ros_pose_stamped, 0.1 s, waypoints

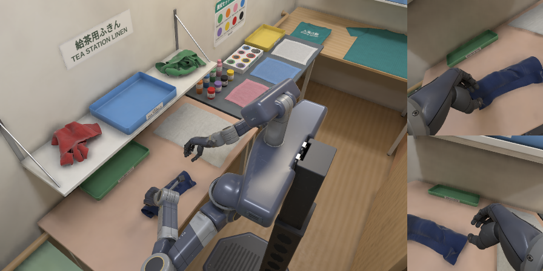R 412 -55 143, 21 43 -88, 98 -14 17, 22, tips 15 28 124, 21 65 125, 4 66 125, -13 66 122, -27 68 109. L 408 190 92, -2 -20 -98, -100 9 0, 22, tips 15 -28 124, 21 -66 125, 4 -65 125, -12 -66 122, -27 -68 109. Base. Camera -138 729 1279, 36 -59 -72, -85 -52 0
right_pose: {position: {x: 0.4121, y: -0.0549, z: 0.1432}, orientation: {x: -0.718, y: -0.651, z: -0.229, w: 0.089}}
right_gripper: {position: 0.0224}
right_thumb: {thumb_x: 0.0149, thumb_y: 0.0280, thumb_z: 0.1241}
right_index: {index_x: 0.0211, index_y: 0.0651, index_z: 0.1249}
right_middle: {middle_x: 0.0043, middle_y: 0.0658, middle_z: 0.1248}
right_ring: {ring_x: -0.0127, ring_y: 0.0660, ring_z: 0.1216}
right_little: {little_x: -0.0273, little_y: 0.0678, little_z: 0.1095}
left_pose: {position: {x: 0.4076, y: 0.1897, z: 0.0919}, orientation: {x: 0.670, y: -0.735, z: 0.069, w: 0.075}}
left_gripper: {position: 0.0222}
left_thumb: {thumb_x: 0.0152, thumb_y: -0.0284, thumb_z: 0.1241}
left_index: {index_x: 0.0209, index_y: -0.0657, index_z: 0.1253}
left_middle: {middle_x: 0.0039, middle_y: -0.0655, middle_z: 0.1255}
left_ring: {ring_x: -0.0125, ring_y: -0.0658, ring_z: 0.1218}
left_little: {little_x: -0.0274, little_y: -0.0677, little_z: 0.1090}
base: {forward: 0.0000, left: 0.0000, turn_left: 0.000}

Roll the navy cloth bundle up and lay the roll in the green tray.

right_pose: {position: {x: 0.3960, y: -0.0689, z: 0.1309}, orientation: {x: -0.725, y: -0.663, z: -0.171, w: 0.070}}
right_gripper: {position: 0.0235}
right_thumb: {thumb_x: 0.0149, thumb_y: 0.0281, thumb_z: 0.1241}
right_index: {index_x: 0.0213, index_y: 0.0657, index_z: 0.1253}
right_ring: {ring_x: -0.0129, ring_y: 0.0657, ring_z: 0.1215}
right_little: {little_x: -0.0272, little_y: 0.0680, little_z: 0.1095}
left_pose: {position: {x: 0.4068, y: 0.1903, z: 0.0914}, orientation: {x: 0.670, y: -0.735, z: 0.070, w: 0.075}}
left_gripper: {position: 0.0221}
left_thumb: {thumb_x: 0.0151, thumb_y: -0.0280, thumb_z: 0.1242}
left_index: {index_x: 0.0207, index_y: -0.0660, index_z: 0.1254}
left_middle: {middle_x: 0.0038, middle_y: -0.0655, middle_z: 0.1255}
left_ring: {ring_x: -0.0124, ring_y: -0.0658, ring_z: 0.1218}
left_little: {little_x: -0.0272, little_y: -0.0678, little_z: 0.1090}
base: {forward: -0.0004, left: 0.0000, turn_left: 0.000}
